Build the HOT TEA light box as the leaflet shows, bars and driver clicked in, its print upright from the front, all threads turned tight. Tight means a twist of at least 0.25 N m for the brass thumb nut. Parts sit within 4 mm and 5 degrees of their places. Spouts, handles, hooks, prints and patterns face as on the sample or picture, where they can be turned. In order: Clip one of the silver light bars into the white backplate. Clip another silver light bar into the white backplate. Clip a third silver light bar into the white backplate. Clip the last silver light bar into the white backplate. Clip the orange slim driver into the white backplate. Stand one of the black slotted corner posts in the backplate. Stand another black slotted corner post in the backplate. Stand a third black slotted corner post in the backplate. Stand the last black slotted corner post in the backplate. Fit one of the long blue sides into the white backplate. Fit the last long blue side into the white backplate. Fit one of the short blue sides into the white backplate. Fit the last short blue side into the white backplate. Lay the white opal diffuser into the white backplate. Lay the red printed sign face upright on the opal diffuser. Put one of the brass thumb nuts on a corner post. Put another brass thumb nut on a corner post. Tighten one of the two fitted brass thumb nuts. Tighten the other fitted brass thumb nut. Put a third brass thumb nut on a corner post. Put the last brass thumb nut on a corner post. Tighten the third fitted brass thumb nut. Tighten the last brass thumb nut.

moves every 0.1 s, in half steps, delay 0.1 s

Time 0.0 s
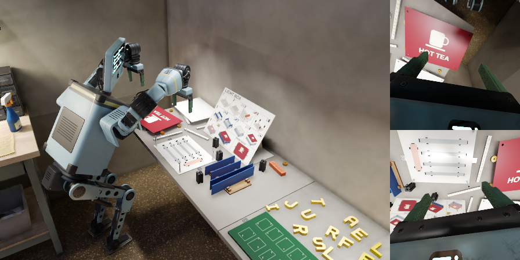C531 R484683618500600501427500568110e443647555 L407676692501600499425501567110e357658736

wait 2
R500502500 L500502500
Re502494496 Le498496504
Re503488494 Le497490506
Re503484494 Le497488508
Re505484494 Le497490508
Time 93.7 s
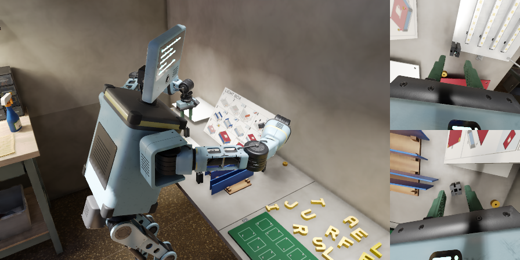C531 R590722561479597515556500583041e560668488 L488713641500600500416500446041e415662665

hold
hold
R500506500
R500516500
R500528500
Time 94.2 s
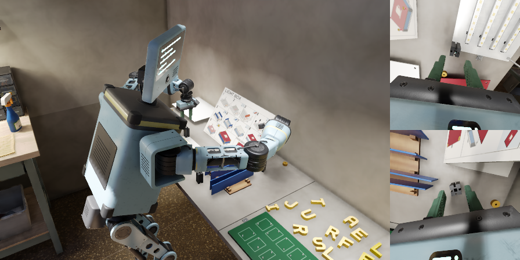C531 R590723561479597515556500583041e560668488 L488713641500600500416500446041e415662665

R500538500
R500542500
R500542500e500512504
R500530500
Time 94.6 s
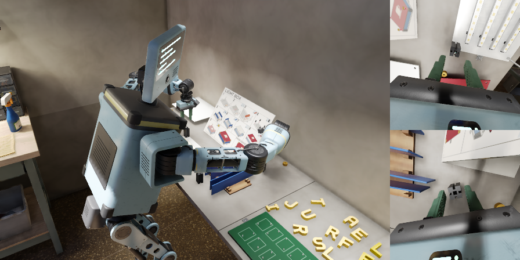C531 R590730561478597515556500583041e560672488 L488713641500600500416500446041e415662665

R500518500
R500508500
R500504500
hold
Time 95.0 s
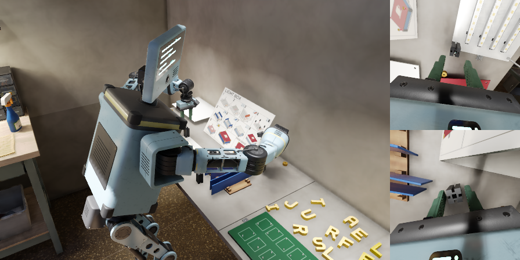C531 R590735561479597515556500583041e560673489 L488713641500600500416500446041e415662665

R500500500500500500460
R500500500500500500460
R500500500500500500463
hold
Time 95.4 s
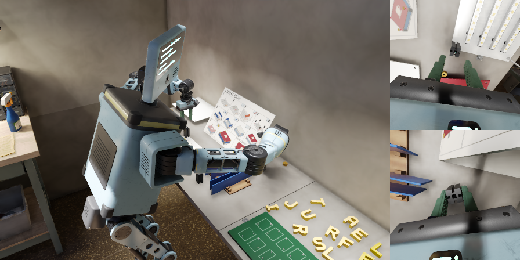C531 R590735561479597515556500583027e560674489 L488713641500600500416500446041e415662665

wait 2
R500490500
R498476498
R493454491498496498500
R484436482499490494500
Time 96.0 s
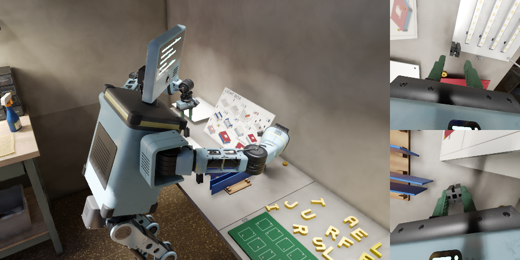C531 R590733561479597515556500583026e560673488 L488713641500600500416500446041e415662665

R475424471499484490500
R467420458497478488500
R457426451495472487500
R452440446494470485500e499460439
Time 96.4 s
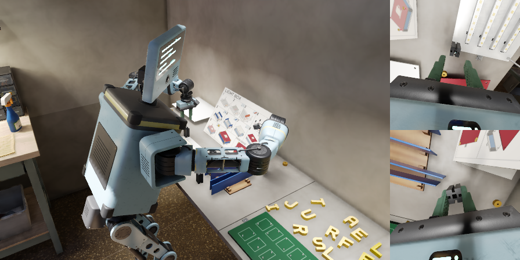C531 R585718555484598511546497589026e561665479 L488713641500600500416500446041e415662665

R448462442494468485500
R448480442492466485500
R454498446491470487500
R463506456493474489500
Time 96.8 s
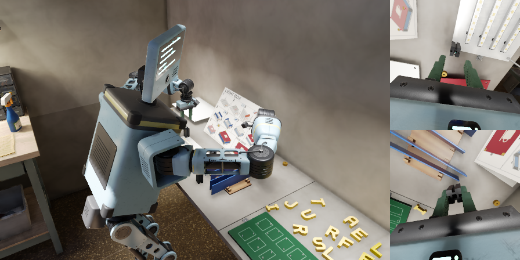C531 R574708544494600504524497597026e561659466 L488713641500600500416500446041e415662665

R473510469495482493500
R484510482496490496500
R493506491
R496502498500498500500
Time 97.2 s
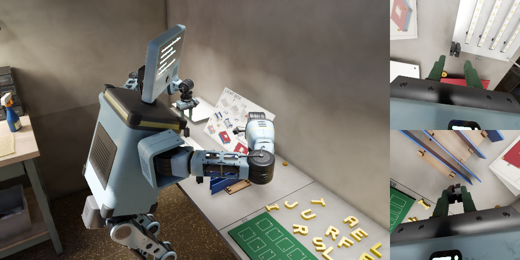C531 R568710537500600500510500599026e560660460 L488713641500600500416500446041e415662665

hold
hold
hold
B499503500
B497507500
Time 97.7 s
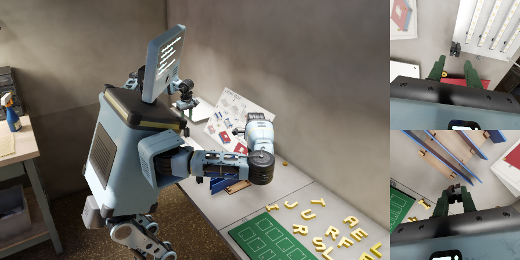C531 R567710536500600500509500600026e560660459 L488713641500600500416500446041e415662665

B495512500
B493517500
B491522500
B490526500
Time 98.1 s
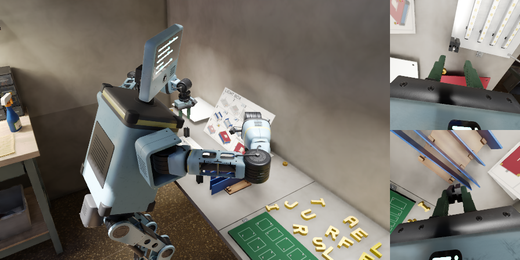C531 R564710539500600500509500600026e556660462 L484713644500600500416500446041e411662668

B489529500
B487532500
B486535500
B486536500
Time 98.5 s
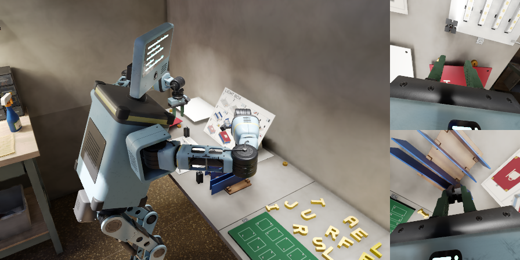C531 R553710547500600500509500600026e545660470 L473713652500600500416500446041e401662676

B485537501
B485538501
R500500500 B485537500
B486536500
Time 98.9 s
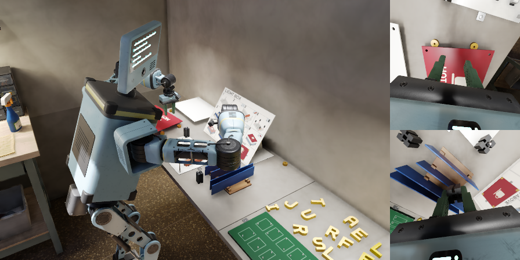C531 R539710557500600500509500600026e531660480 L459713662500600500416500446041e386662686

B487534500
B488531500
B488528500
B490525500
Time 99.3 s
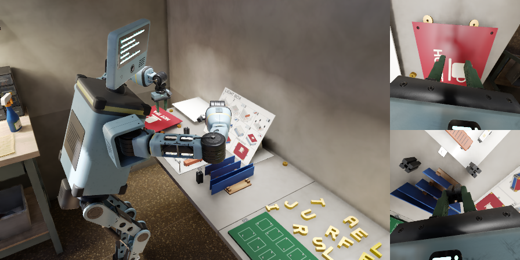C531 R526710567500600500509500600026e518660489 L446713671500600500416500446041e374662695

B492521500
B494516500
B495511500
B497506500
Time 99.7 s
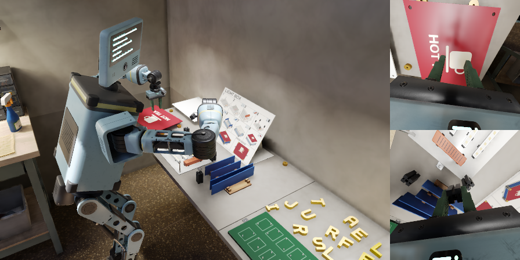C531 R518710573500600500509500600026e510660495 L438713677501600500416500446041e366662701

hold
hold
hold
hold
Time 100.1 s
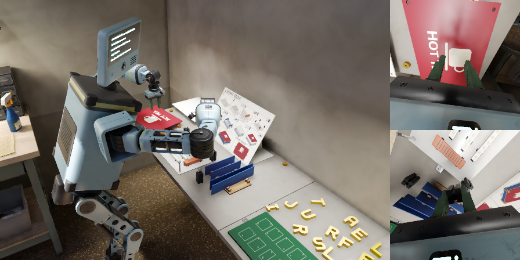C531 R517710573500600500509500600026e509660496 L437713678500600500416500446041e364662702

hold
R492498497500496502500
R485500492498492502500
R474500483497486506500
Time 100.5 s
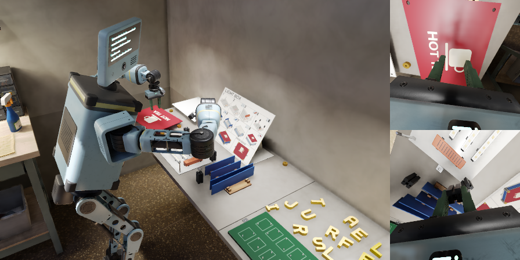C531 R516710573499600500508500600026e509660496 L437713678500600500416500446041e364662702

R461498475497478508500
R447496470495472509500
R438494465494468513500
R436494463494466515500
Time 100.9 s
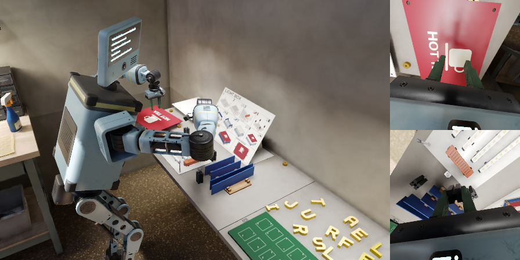C531 R508710568495600497493502600026e508660493 L437713678500600500416500446041e364662702

R438496463494466513500
R438496463496466514500e494496479
R438496463498468516500
R440500465498470516500
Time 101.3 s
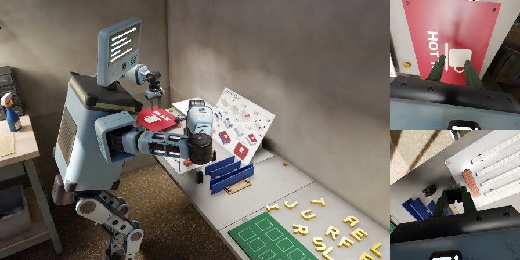C531 R494709560486599492468504595026e507660488 L437713678500600500416500446041e364662702

R447504470498474514500
R462510478499480510500
R476514485499486506500
R487516492500492504500
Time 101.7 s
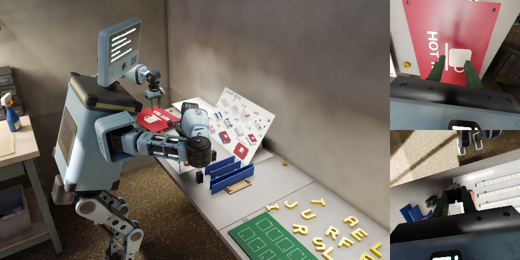C531 R483710554479597487450500587026e506662484 L437713678500600500416500446041e364662702

R496514500
hold
hold
R500500500
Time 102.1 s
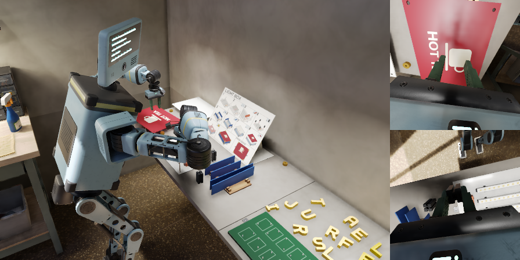C531 R482712553478597486447500585026e506663484 L437713678500600500416500446041e364662702

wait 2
R500502500
R500504500
R500510498
R500512498
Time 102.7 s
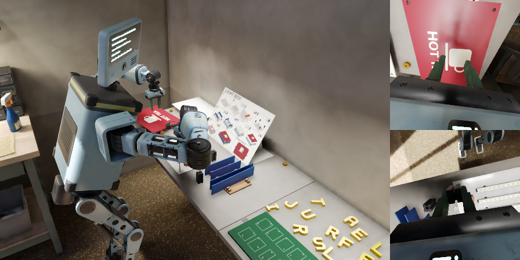C531 R482713553478597487447500585026e506663484 L437713678500600500416500446041e364662702

R500512500
R500512500
R500510500
R500506500
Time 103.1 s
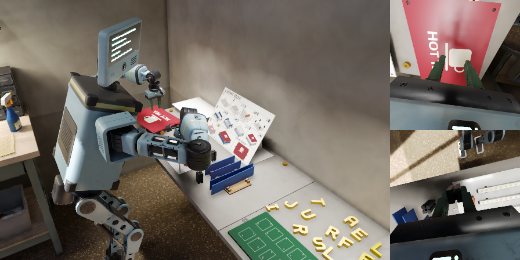C531 R482716553478597487447500585026e506665484 L437713678500600500416500446041e364662702

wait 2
R500500500
hold
R500502500
R500508500
R500518500
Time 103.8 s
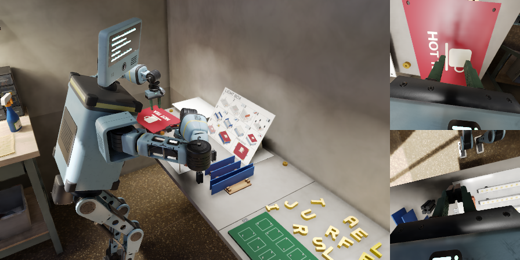C531 R482716553478597487447500585026e506665484 L437713678500600500416500446041e364662702

R500532500
R500546500
R500552500e500514504
R500550500
